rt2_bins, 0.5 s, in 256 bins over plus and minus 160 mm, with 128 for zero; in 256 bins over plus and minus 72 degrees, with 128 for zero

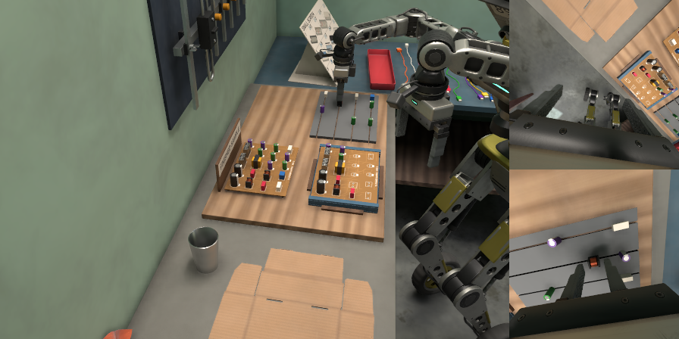R 309 -482 71, 0 0 -100, -52 -86 0, 36. L 490 191 326, 0 0 -100, 0 -100 0, 110. Base. Camera 1054 882 905, -23 -76 -60, -95 32 -3

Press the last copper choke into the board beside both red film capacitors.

0 128 129 108 128 128 128 171 128 128 128 128 128 128 0 128 128 128
